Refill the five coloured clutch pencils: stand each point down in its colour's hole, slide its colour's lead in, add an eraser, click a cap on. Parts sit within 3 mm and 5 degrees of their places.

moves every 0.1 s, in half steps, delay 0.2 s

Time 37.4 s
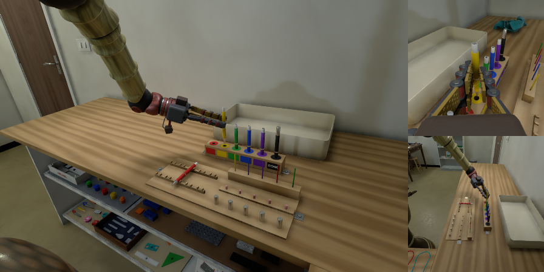C526 R510579429594534497497500400011e443478358

R501530497
R501534497
R501532497
R502528496
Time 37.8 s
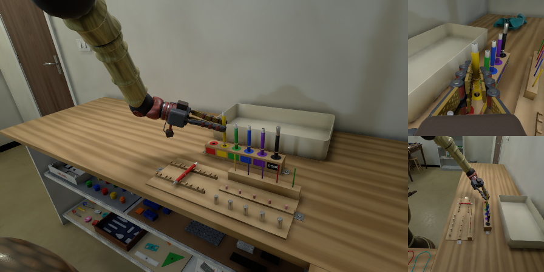C526 R510584429594534497497500400011e443482359

R501522494
R501514497
R501508497
hold
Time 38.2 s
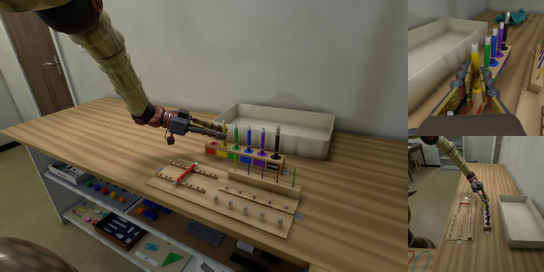C526 R510591429594534497497500400011e443488360

hold
hold
R501496497500500500513
hold
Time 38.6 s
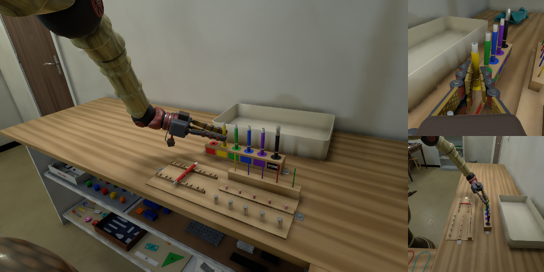C526 R510592429594534497497500400011e443489360

hold
hold
hold
hold
R492492496
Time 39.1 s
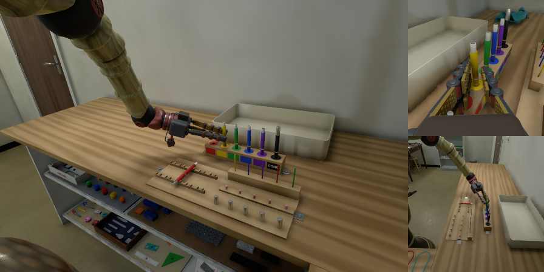C526 R510592429594534497497500400023e443489360

R476484497
R459476497499500503500
R446472496499498506500
R452474494494494512500
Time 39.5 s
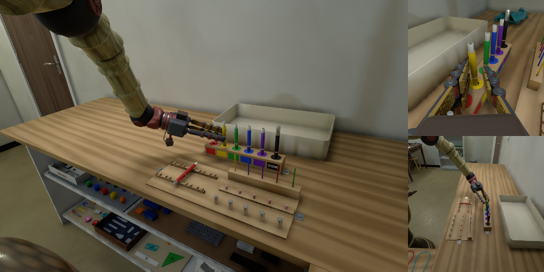C526 R508591429594534497497500400024e442488360

R469484487488490521500
R485492481483484531500
R490496475480480538500
R488496472478476542500
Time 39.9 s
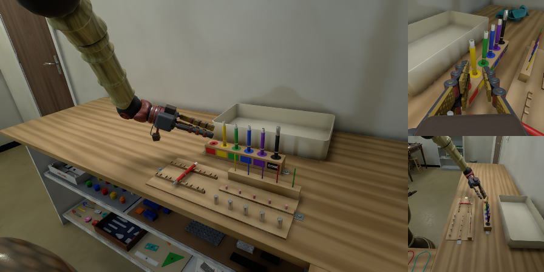C526 R498587428591542500502495400024e438479357

R486498473478476545500
R486496473476476546500
R487498475476476546500
R487498475476476546500
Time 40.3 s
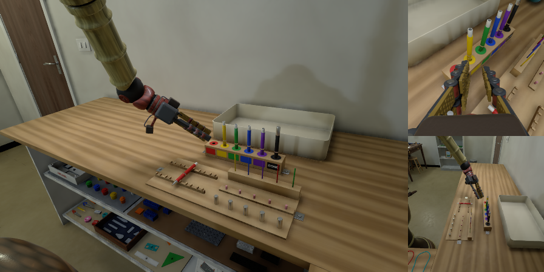C526 R495587423575566505522483404024e442460351

R488498472478476545500
R488496472476476543500
R488496472475476544500
R486498473475476544500
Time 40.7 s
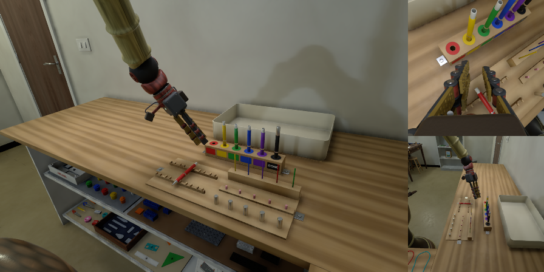C526 R492587419552585503542478412024e451448346

R486498473476476546500
R488498472476476546500
R488496472476476546500
R485500471476478543500
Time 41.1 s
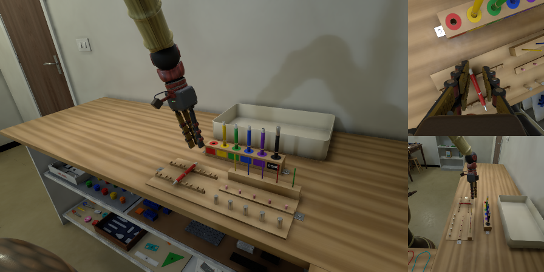C526 R489587412520598493565481427024e460444344

R482504471480480541500
R481518469482482534500
R477536467487486524500
R476546468491492516500
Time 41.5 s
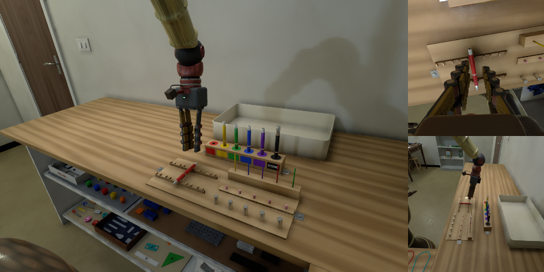C526 R486588407492597478580493441024e469449346

R481538477
R490522485
R496508491
hold
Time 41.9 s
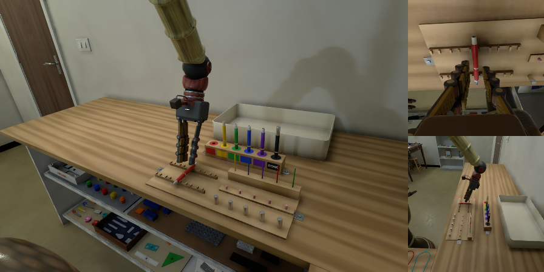C526 R481596402482594471585500447024e471457349

hold
hold
R501512497
R501524497
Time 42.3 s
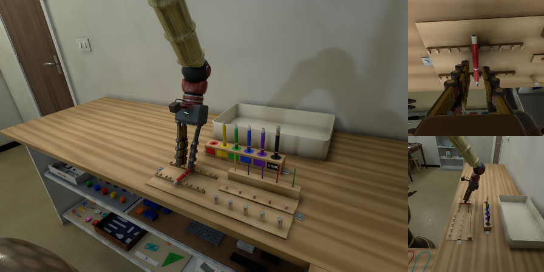C526 R480598401482594471585500447024e471457349

R502532496
R502526499
R501514497
R499502496
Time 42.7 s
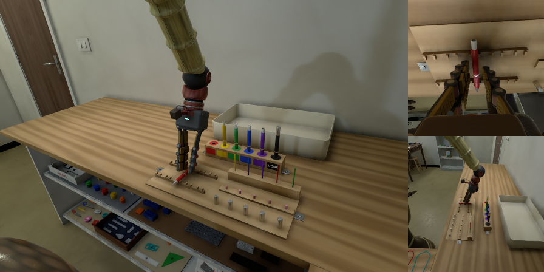C526 R481603401482594471585500447024e471461351

hold
hold
R502498499500500500476
R502498499
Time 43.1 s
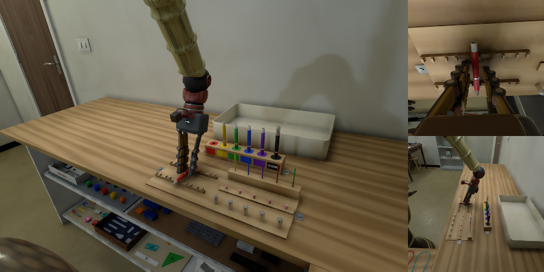C526 R480604401482594471585500447024e472462351

hold
hold
hold
hold
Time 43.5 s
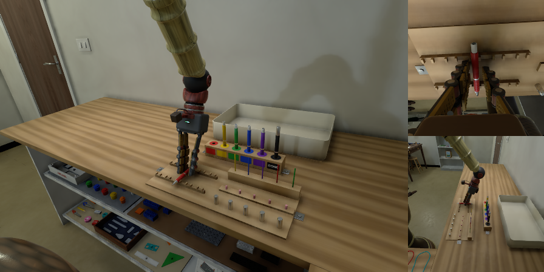C526 R481605401482594471585500447021e472462351

hold
hold
R502494496
R502478496502502496500
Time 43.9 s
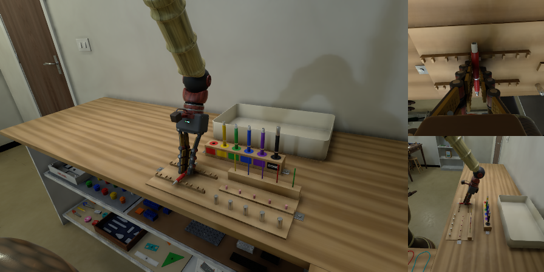C526 R480605401482594471585500447012e472462351

R503458498506506491500
R505438507512512479500
R509432513516516470500
R514442524520520462500
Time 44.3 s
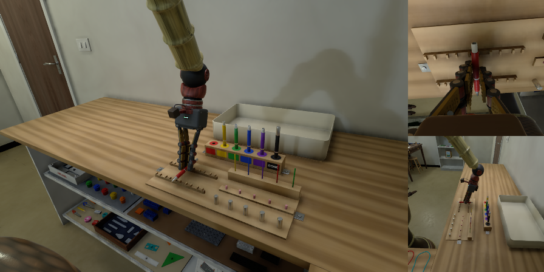C526 R481599401485595474583498444011e471458350

R519460531522524458500
R521472534522526455500
R521474534522524455500
R520472535524524457500
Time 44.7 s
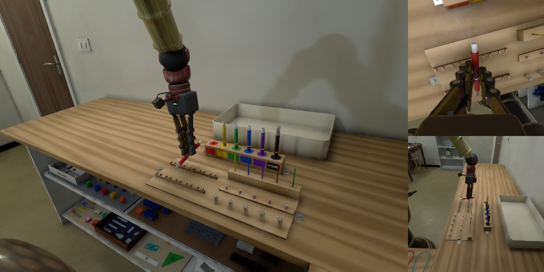C526 R484589406510599489570485430011e462444344

R520470532524524457500
R520470532524524454500
R520470532524524454500
R521470534524526454500
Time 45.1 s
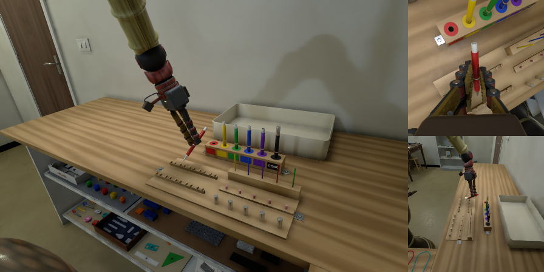C526 R488584414539592500551478417011e453442343

R523470533524526454500
R523472533524526454500
R520472532524524454500
R522474531524524454500
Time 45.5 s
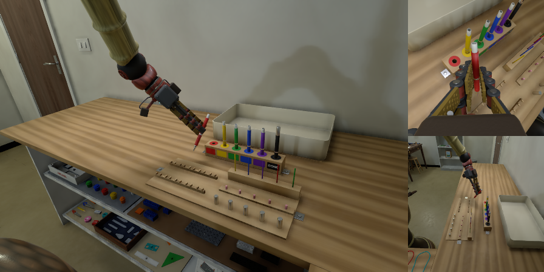C526 R492578422567574505527481406011e445448346

R524480534524524454500
R524498534520522459500
R521514534518518466500
R517522525513512474500
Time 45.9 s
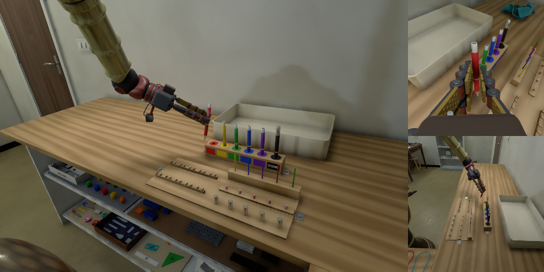C526 R497574429587549501506492400011e439462353

R513520515509508482500
R509510506
hold
hold
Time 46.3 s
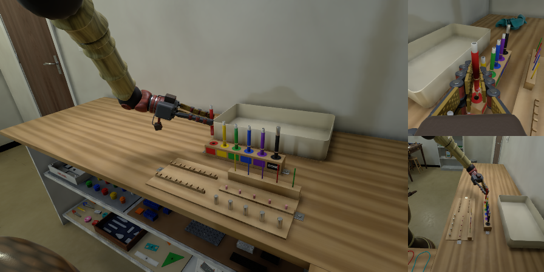C526 R500579435594534497496500400011e437481359

hold
R502506499
R502514499
R502524499
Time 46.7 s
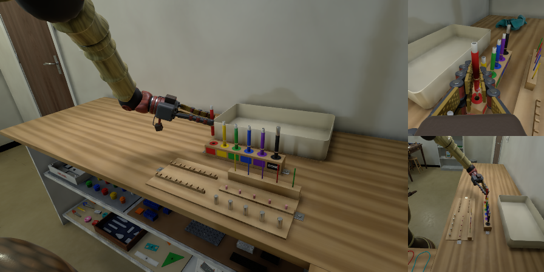C526 R500579435594534497497500400011e437482359

R501528497
R502532496
R502532496
R502528496
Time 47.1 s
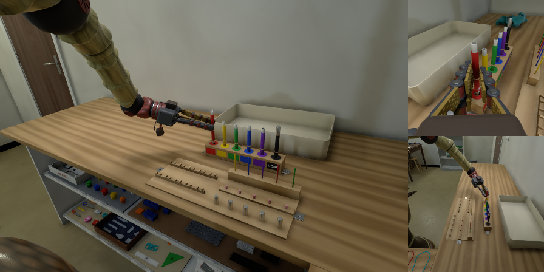C526 R500585435594534497496500400011e437487360

R501522497
R501514497
R499508496
hold
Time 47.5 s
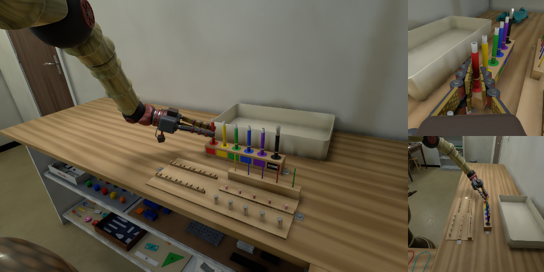C526 R500591435594534497496500400011e437493361

R501498497
hold
hold
R501496497500500500513
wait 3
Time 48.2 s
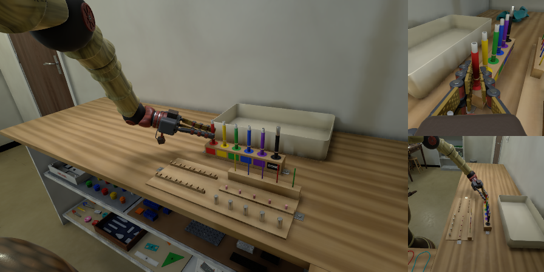C526 R500592435594534497497500400011e437495361

hold
R502496496
hold
hold
